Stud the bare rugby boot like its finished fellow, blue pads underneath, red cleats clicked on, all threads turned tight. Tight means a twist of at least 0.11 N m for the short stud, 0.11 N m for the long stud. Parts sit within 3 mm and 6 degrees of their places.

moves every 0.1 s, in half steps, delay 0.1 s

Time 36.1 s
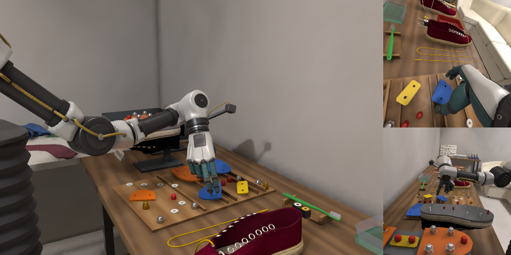C514 R516588461522596514493516402081t515499624i524595625m506595625r490540566l479539560e437549440

hold
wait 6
R496506501
R496516501
R496522501501500498500
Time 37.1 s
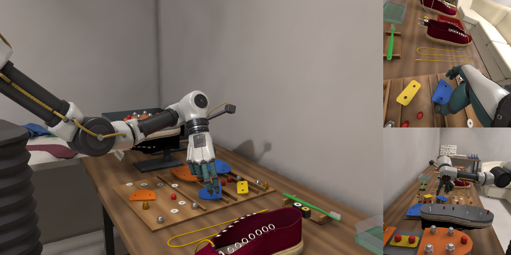C514 R515590461523596514493516402081t515499624i524595625m506595625r490540566l479539560e437550440

R497518501
R497516501
R498510499
R498506499
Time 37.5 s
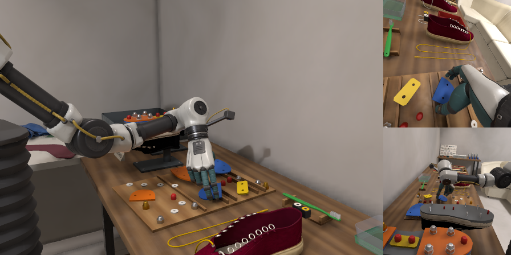C514 R515594461523596514493516402081t515499624i524595625m506595625r490540566l479539560e436550440

R498502499
hold
hold
Rt500506500i500495500m500495500
hold
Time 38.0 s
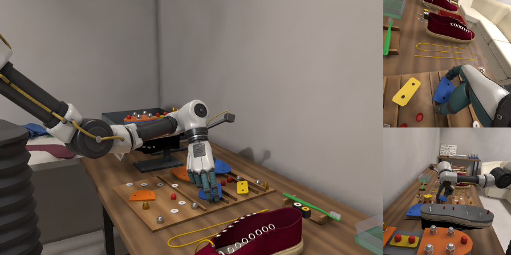C514 R516595461523596514493516402081t515499624i524595625m506595625r490540566l479539560e436550440

Rt500506500i500495500m500495500
Rt500506500i500495500m500495500
Rt500506500i500495500m500495500
Rt500501500i500499500m500495500
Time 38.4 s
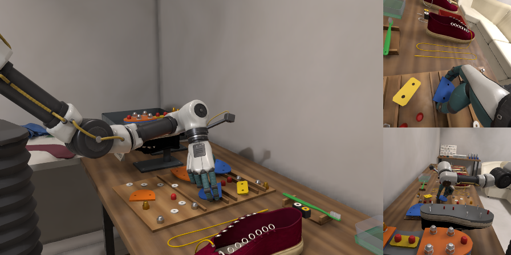C514 R516595461523596514493516402067t515506624i524588625m506587625r490540566l479539560e436550440

Rt500504500i500498500m500499500r500500499l500500499
Rt500508500i500497500m500498499r500500497l500500498
Rl501500497
Rt501509500i500496500m500496499r500500497
R496494501t500508500i499495500m500495500r500500497l501500497
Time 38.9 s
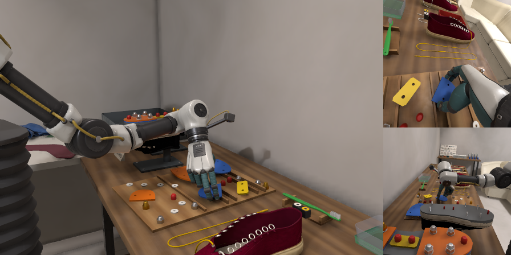C514 R516595461523596514493516402060t515512624i524586625m506586625r490540563l479539557e436550440

R496490501t500506500i500495500m500496500r500500497
R498488499m500496500r500500497l500500498
R498486499t501507500m500496500r500500497l500501498
R498480499
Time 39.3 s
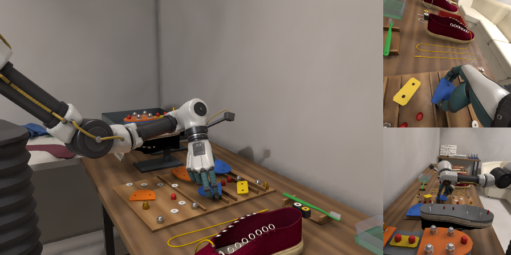C514 R515594461523596514493516402058t515511624i524585625m506584625r491540560l479539555e436550440

R497466501498494499500t501508499r499501498
R496452505496484501500i499496500l500501499
R489446517494464500500
R485444531491446501500
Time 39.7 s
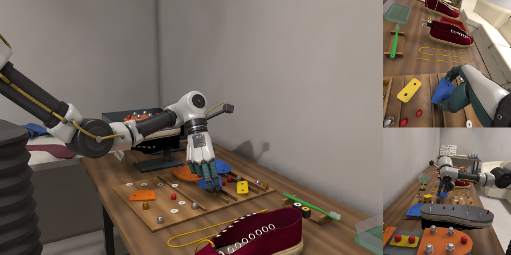C514 R515586463522597515505514401058t515511624i524585625m506584625r490541558l479540553e435551440

R479450541487434500500r500501499l500501499
R477456547487428500500
R475462552487426500500
R474464554487424500500
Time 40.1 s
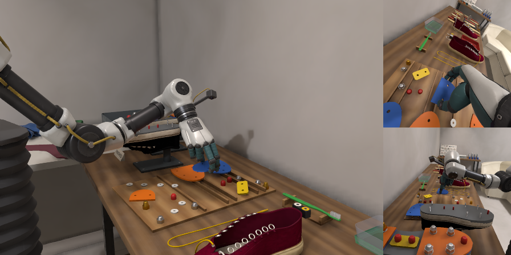C514 R511578471515598515546507411058t515511624i524585625m506584625r490542557l478541552e430554442

R474466554490426498500
R473466556490426498500
R473468556492426499500
R473468558492424497500
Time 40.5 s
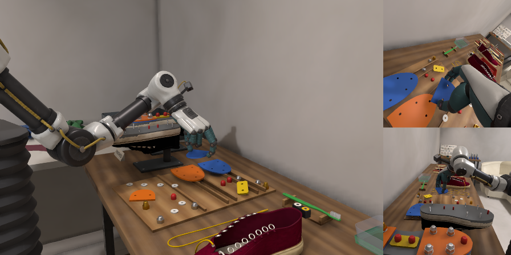C514 R506571482508599514584501446058t515511624i524585625m506584625r490542557l478541552e423556444

R473468558492424497500
R473468556492426497500
R471468557494426498500
R471468557494426498500
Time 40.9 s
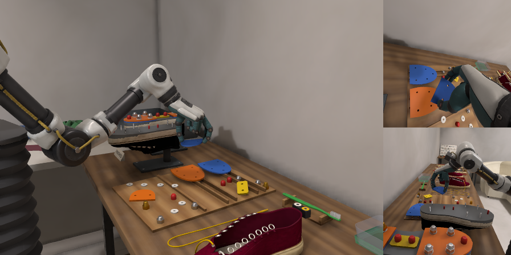C514 R500565495502599511600498502058t515511624i524585625m506584625r490542557l478541552e419557447

R470468559494424498500
R470468559495424496500
R470470559495424496500
R468470559497426497500
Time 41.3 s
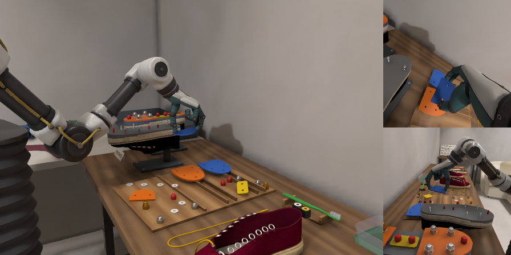C514 R494559507499600506585497553058t515511624i524585625m506584625r490542557l478541552e420554451

R468470559497426497500
R469472557499426497500
R469474555499424497500
R470476553497424497500
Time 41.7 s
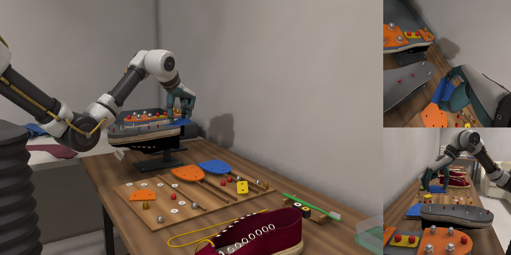C514 R488554519499600504547497588058t515511624i524585625m506584625r490542557l478541552e426548455

R470476553497424497500
R472478554496426499500
R473482550496426499500
R472488547499426497500
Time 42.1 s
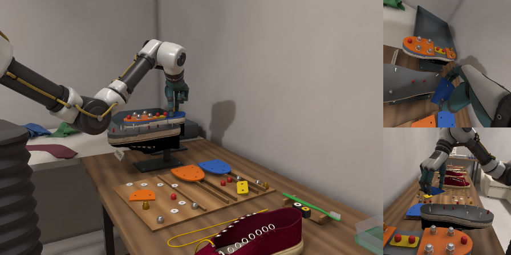C514 R483551530499600500495500600058t515511624i524585625m506584625r490542557l478541552e432536461

R474500537501434498500
R476512530501444498500
R486526516500462500500
R494532506500480500500
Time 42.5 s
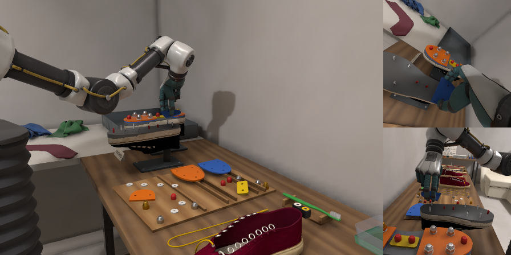C514 R479553536500600500457500590058t515511624i524585625m506584625r490542557l478541552e435526466

R497524501
hold
R496498499
hold
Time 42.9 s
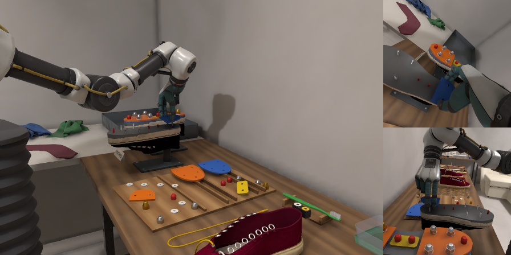C514 R479557536500600500454500589058t515511624i524585625m506584625r490542557l478541552e436526466

hold
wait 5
R499498504494500506500
R500502511488500510500
R502502513484500514500
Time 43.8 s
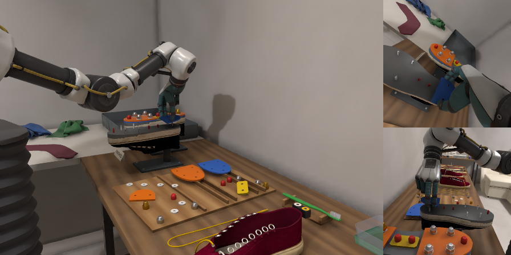C514 R479557537497600497454501589058t515511624i524585625m506584625r490542557l478541552e437521467

R497504508488500510500
R495502502492500505500
R494504498497500501500
R494502498
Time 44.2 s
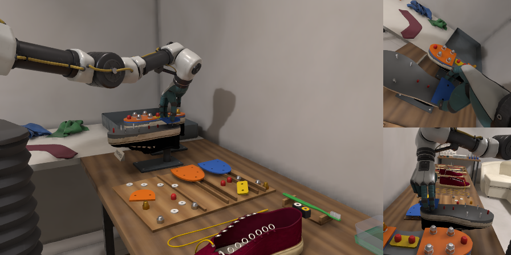C514 R479559538491599489454505588058t515511624i524585625m506584625r490542557l478541552e439509470

R495502496
hold
R497500497
R499498497
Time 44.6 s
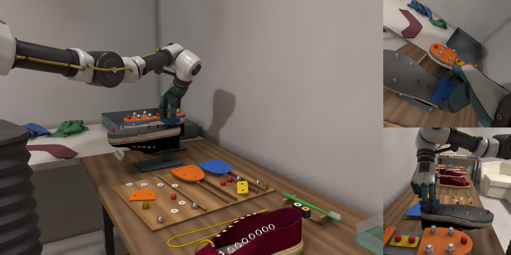C514 R479559538491599490454505589058t515511624i524584625m506584625r490542557l478541552e439510470

hold
R497496501
hold
R493496502
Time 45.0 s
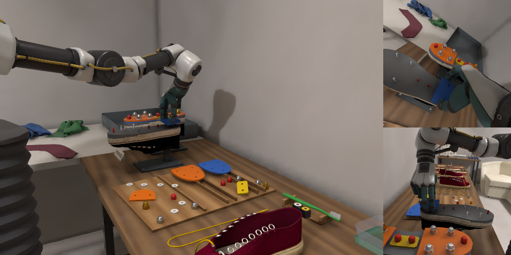C514 R480560538491599490454505589058t516511624i524584625m506584625r490542557l478541552e440508470

hold
R492498497
R495498496
R495500496
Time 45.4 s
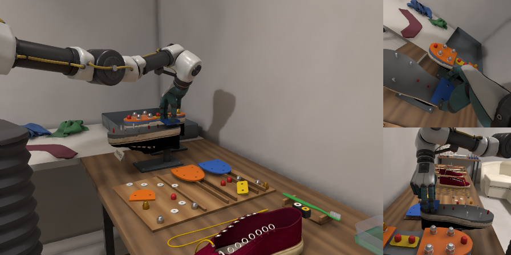C514 R479560538491599490454505589058t515511624i524584625m506584625r490542557l478541552e439510470

hold
R496498499
hold
hold
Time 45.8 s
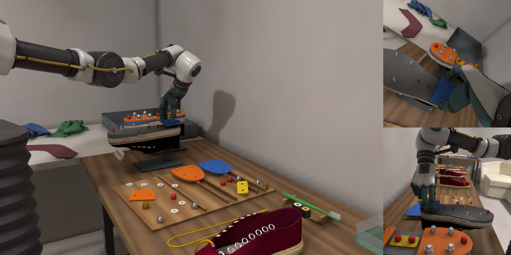C514 R479560538491599490454505589058t515511624i524584625m506584625r490542557l478541552e439510470

hold
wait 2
R495496496
hold
hold
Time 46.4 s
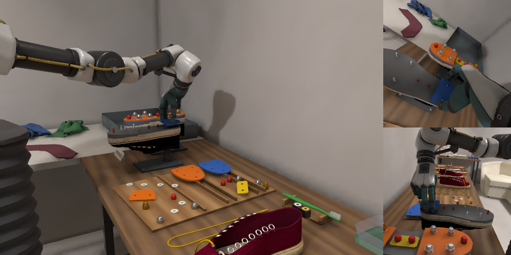C514 R479560538491599490454505589058t515511624i524584625m506584625r490542557l478541552e439511470

hold
R494500498
R494506498
R494508498
R496508499
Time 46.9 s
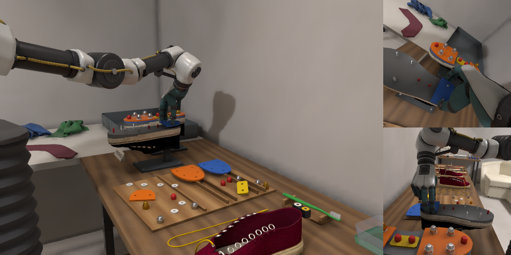C514 R479562538491599490454505589058t514511624i524584625m506584625r490542557l478541552e439511470

R496508499
R496506499
hold
R495500496
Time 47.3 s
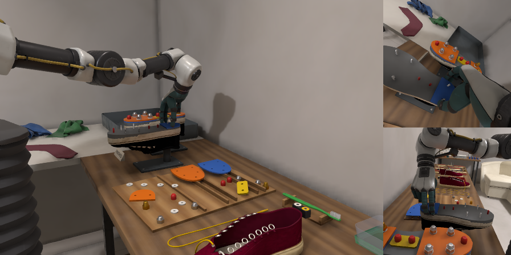C514 R479563538491599490454505589058t515511624i524584625m506584625r490542557l478541552e439509470

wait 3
Rt501504500i500498500m500498500
Rt501500500i500499500m500499500
Rt500498500i500502500m500502500
Rt500495500i500504500m500504500
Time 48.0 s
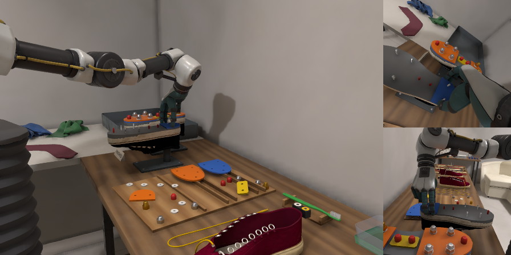C514 R479564538491599490454505589059t515511624i524585625m506584625r490542557l478541552e439511470

Rt500488500i500511500m500511500r500500502l500500502
Rt500486500i500508500m500509500r500498503l500499504
Rt500487500r500499506
Rt501494500m500501500l501497504
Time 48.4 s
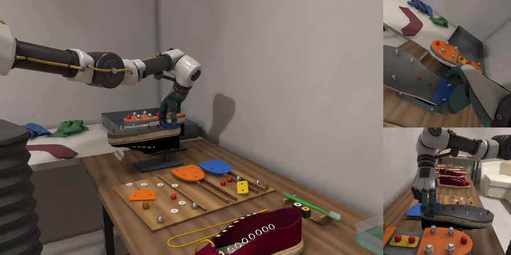C514 R479564538491599490454505589082t515497624i524594625m507594625r490540561l478541555e439511470

Rt500501500r500500504l501499503
Rt500504500l501499503
R496492499t500504500r500500502
R496490499
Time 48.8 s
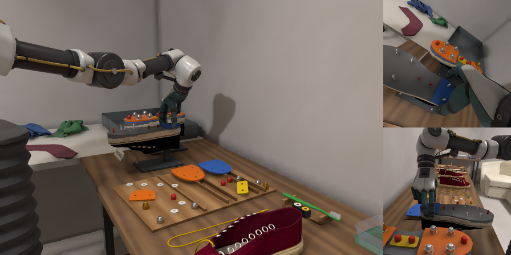C514 R479564538491599490454505589081t515499624i524594625m507594625r490540565l479539559e439511470

R496486499r500500501
R494482498
R494476498
R494474498
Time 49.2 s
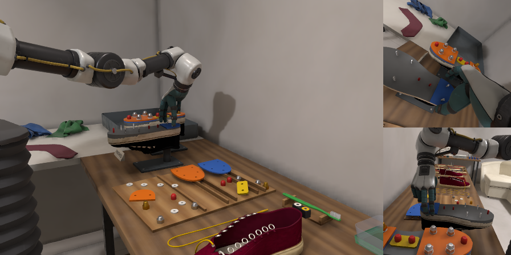C514 R479561538491599490454505589080t515500624i524594625m507594625r490540566l479539559e439511470

R496468499
R496464499
R496458499
R494460498
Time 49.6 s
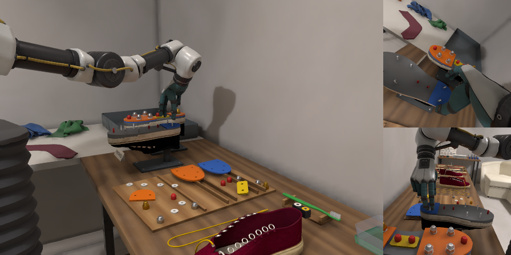C514 R479555538491599490454505589080t515500624i524594625m507594625r490540566l479539559e439510470

R494468498
hold
R496494499
hold
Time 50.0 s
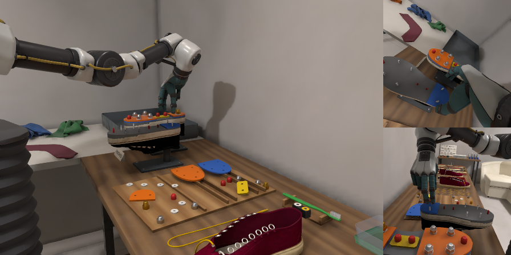C514 R479551538491599490454505589080t515500624i524594625m507594625r490540566l479539559e439510470

hold
hold
B498497505
B494492515
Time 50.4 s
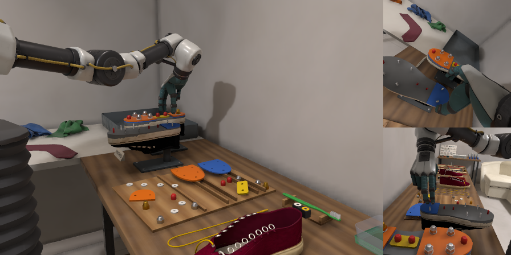C514 R479551538491599490453505588080t515500624i524594625m507594625r490540566l479539559e439509470

B490486526
B486480536
B483474545
B480470554
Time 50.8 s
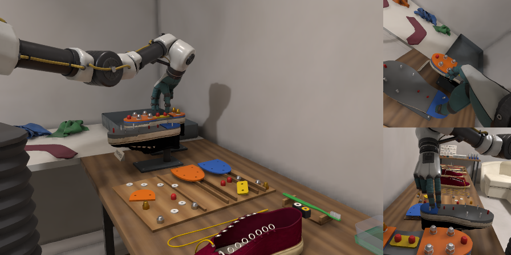C514 R471551541492599489446505584080t515500624i524594625m507594625r490540566l479539559e438510469

B478466561
B476462568
B475459572
B474457576
